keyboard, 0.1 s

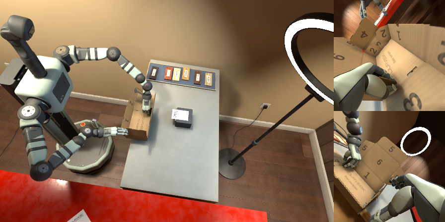R -204 1200 529, 49 85 19, 87 -50 3, 81, tips 13 -11 103, 17 89 104, 3 90 105, -11 90 102. L -62 1306 745, 1 100 -3, 2 2 100, 0, tips 13 -31 103, 18 -41 104, 4 -41 104, -10 -43 102. Base. Camera 2179, 6 86 50, 100 -7 0

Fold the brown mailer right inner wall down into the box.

-
